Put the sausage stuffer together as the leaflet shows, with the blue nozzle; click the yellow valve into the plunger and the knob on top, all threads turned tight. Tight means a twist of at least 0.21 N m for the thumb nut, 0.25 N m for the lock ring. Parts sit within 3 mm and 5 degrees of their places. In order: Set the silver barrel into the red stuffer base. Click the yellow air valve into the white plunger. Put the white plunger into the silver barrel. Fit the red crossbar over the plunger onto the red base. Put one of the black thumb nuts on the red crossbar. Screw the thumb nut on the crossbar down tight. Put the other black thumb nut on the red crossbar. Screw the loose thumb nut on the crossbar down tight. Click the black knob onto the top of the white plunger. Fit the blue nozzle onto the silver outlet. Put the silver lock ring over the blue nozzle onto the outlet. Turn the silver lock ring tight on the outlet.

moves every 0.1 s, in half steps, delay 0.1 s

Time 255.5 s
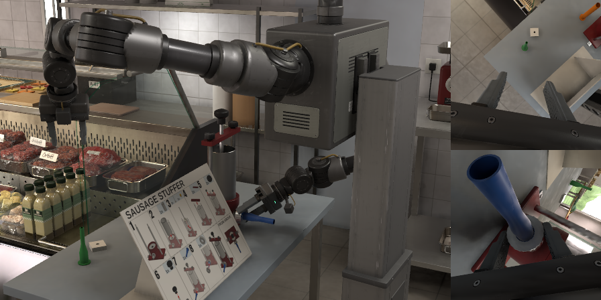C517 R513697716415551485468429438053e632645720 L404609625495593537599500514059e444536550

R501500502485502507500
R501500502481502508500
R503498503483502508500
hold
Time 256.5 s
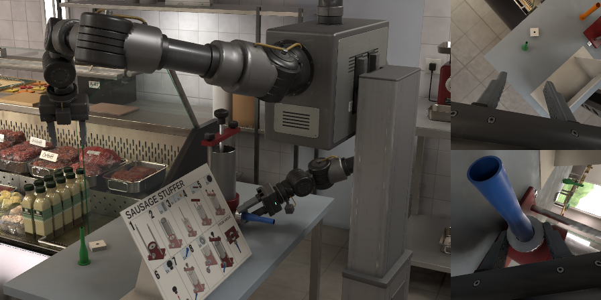C517 R512697716413545481472422445053e632645721 L404609625495593537599500514059e444536550

hold
hold
R504496499
R510492500503500500500
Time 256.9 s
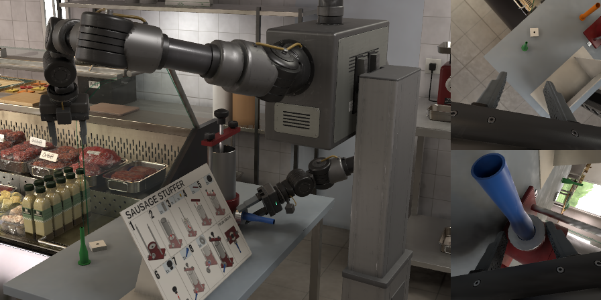C517 R513697716413545480472421446062e632645722 L404609626495593537599500514059e444536550

R524486504504500499500
R538480508505500496500
R547470511504500492523e546470525
R552462510503500485500e548466533
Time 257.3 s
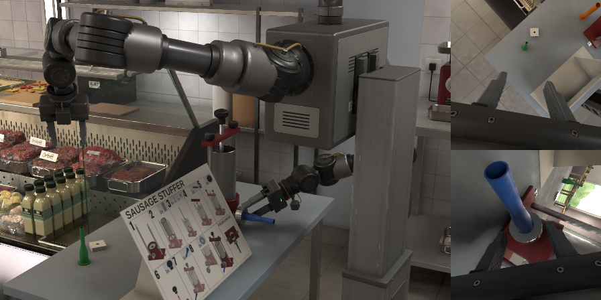C517 R517694717413546481471422444062e637643722 L404609625495593537599500514059e444536550

R543458509504500473500e533470540
R532456505507498464500
R521454504508498455500
R513454500511498450500
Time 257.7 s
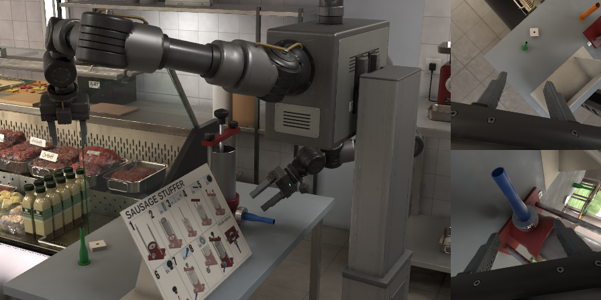C517 R526686719422560483459430442085e643637730 L405609625495593537599500514059e444536550

R508460501511500453500
R507466502509500460500
R506474508508500468500
R505482509507500477500e378468591
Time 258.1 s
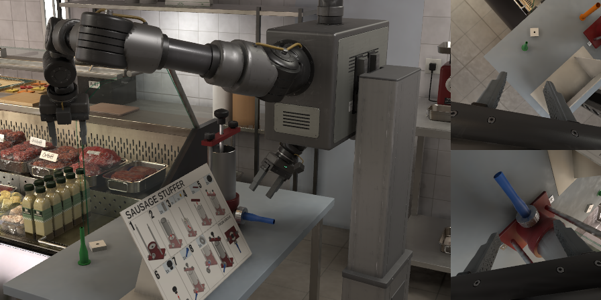C517 R528677718446583488439451437085e626634752 L404609625495593537599500514059e444536550

R503492507504500486500e418472558
R504498502e460482527
Re485494510
hold
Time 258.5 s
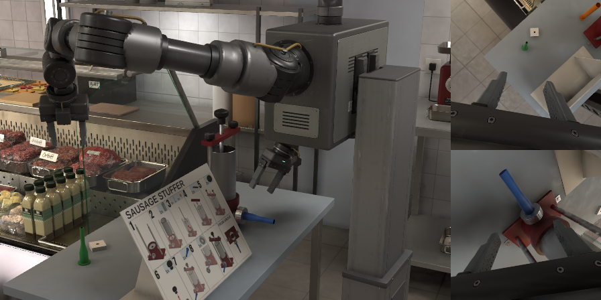C517 R529675720453588490435458436085e609629764 L404609625495593537599500514059e444536550

hold
hold
hold
R499500498
